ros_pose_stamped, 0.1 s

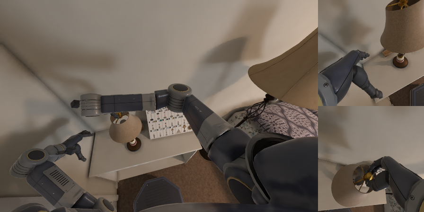R 484 119 467, 0 0 -100, 94 -33 0, 22, tips 15 28 124, 24 65 125, 6 64 126, -10 42 56, -22 42 51. L 393 316 343, -2 -21 -98, -100 9 0, 96, tips 15 22 117, 21 -115 120, 4 -117 119, -12 -117 115, -28 -113 96. Base. Camera 109 -16 936, 62 -15 -77, -23 -97 0
right_pose: {position: {x: 0.4837, y: 0.1191, z: 0.4671}, orientation: {x: 0.815, y: 0.580, z: 0.000, w: 0.001}}
right_gripper: {position: 0.0220}
right_thumb: {thumb_x: 0.0148, thumb_y: 0.0275, thumb_z: 0.1244}
right_index: {index_x: 0.0240, index_y: 0.0653, index_z: 0.1254}
right_middle: {middle_x: 0.0061, middle_y: 0.0638, middle_z: 0.1256}
right_ring: {ring_x: -0.0099, ring_y: 0.0421, ring_z: 0.0562}
right_little: {little_x: -0.0218, little_y: 0.0422, little_z: 0.0509}
left_pose: {position: {x: 0.3935, y: 0.3160, z: 0.3432}, orientation: {x: 0.671, y: -0.734, z: 0.073, w: 0.078}}
left_gripper: {position: 0.0960}
left_thumb: {thumb_x: 0.0153, thumb_y: 0.0218, thumb_z: 0.1171}
left_index: {index_x: 0.0206, index_y: -0.1148, index_z: 0.1202}
left_middle: {middle_x: 0.0039, middle_y: -0.1165, middle_z: 0.1194}
left_ring: {ring_x: -0.0124, ring_y: -0.1168, ring_z: 0.1154}
left_little: {little_x: -0.0281, little_y: -0.1125, little_z: 0.0964}
base: {forward: 0.0000, left: 0.0000, turn_left: 0.000}

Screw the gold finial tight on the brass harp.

right_pose: {position: {x: 0.4839, y: 0.1198, z: 0.4664}, orientation: {x: 0.771, y: 0.637, z: -0.001, w: 0.002}}
right_gripper: {position: 0.0287}
right_thumb: {thumb_x: 0.0148, thumb_y: 0.0236, thumb_z: 0.1243}
right_index: {index_x: 0.0241, index_y: 0.0698, index_z: 0.1255}
right_middle: {middle_x: 0.0061, middle_y: 0.0693, middle_z: 0.1255}
right_ring: {ring_x: -0.0104, ring_y: 0.0416, ring_z: 0.0569}
right_little: {little_x: -0.0214, little_y: 0.0422, little_z: 0.0508}
left_pose: {position: {x: 0.3935, y: 0.3160, z: 0.3431}, orientation: {x: 0.671, y: -0.734, z: 0.072, w: 0.077}}
left_thumb: {thumb_x: 0.0153, thumb_y: 0.0220, thumb_z: 0.1170}
left_index: {index_x: 0.0212, index_y: -0.1183, index_z: 0.1175}
left_ring: {ring_x: -0.0123, ring_y: -0.1164, ring_z: 0.1153}
left_little: {little_x: -0.0285, little_y: -0.1134, little_z: 0.0950}
base: {forward: 0.0002, left: -0.0001, turn_left: 0.000}
